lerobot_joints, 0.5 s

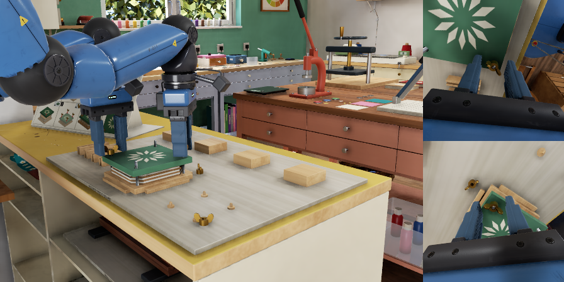R joints -18 25 78 0 -103 -115, 561 -56 927, 0 0 -100, -72 -69 0, 40. L joints -24 10 100 0 -110 115, 454 53 926, 0 0 -100, -100 -3 0, 40. Torso joints 762. Base. Camera 78 -758 1163, 60 76 -25, 78 -63 -2
{"right_j1.pos": -18.4, "right_j2.pos": 25.3, "right_j3.pos": 77.9, "right_j4.pos": -0.2, "right_j5.pos": -103.0, "right_j6.pos": -115.2, "right_grip.pos": 42, "left_j1.pos": -23.5, "left_j2.pos": 9.7, "left_j3.pos": 100.5, "left_j4.pos": 0.0, "left_j5.pos": -110.2, "left_j6.pos": 115.3, "left_grip.pos": 42, "t1.pos": 762.4, "forward.pos": 0.0, "left.pos": 0.0, "turn_left.pos": 0.0}

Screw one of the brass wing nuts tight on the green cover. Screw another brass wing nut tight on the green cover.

{"right_j1.pos": -18.4, "right_j2.pos": 25.4, "right_j3.pos": 77.6, "right_j4.pos": 0.0, "right_j5.pos": -102.8, "right_j6.pos": -166.7, "right_grip.pos": 23, "left_j1.pos": -23.5, "left_j2.pos": 9.6, "left_j3.pos": 100.6, "left_j4.pos": 0.1, "left_j5.pos": -110.3, "left_j6.pos": 167.1, "left_grip.pos": 23, "t1.pos": 762.4, "forward.pos": 0.0, "left.pos": 0.1, "turn_left.pos": 0.0}
